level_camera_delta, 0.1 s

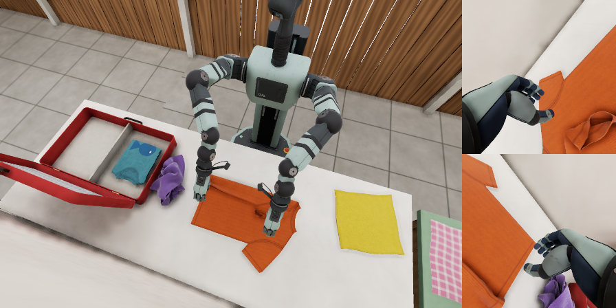R -111 978 351, 1 100 0, -31 0 -95, 33, tips 13 17 104, 18 62 105, 3 62 105, -10 62 102. L 142 978 219, -1 100 0, 31 0 95, 32, tips 13 -17 104, 18 -62 105, 3 -62 105, -11 -62 102. Base. Camera 1082, 0 87 48, 100 0 0

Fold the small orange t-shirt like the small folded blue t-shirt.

R500499501500500500499t500500500i500500500m499501500r500500500 L500499501t500500500i500499500m500500500r500500500 B512502491
